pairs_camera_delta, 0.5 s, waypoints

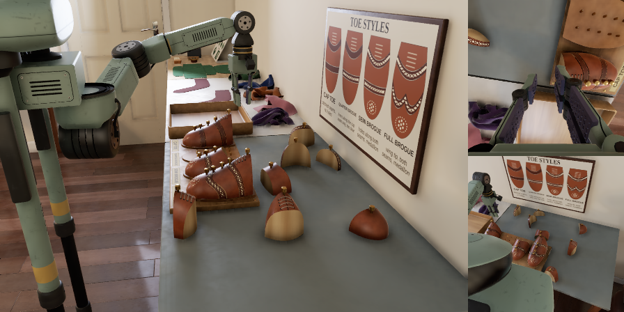R 30 -191 1324, 1 92 39, -95 13 -28, 27. Base. Camera 1312, -1 -92 -39

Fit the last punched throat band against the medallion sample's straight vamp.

position x=+154 y=+53 z=-17 rotation rx=+0.3 ry=+1.2 rz=+0.3 | base forward=+0 left=+0 turn_left=+0.0
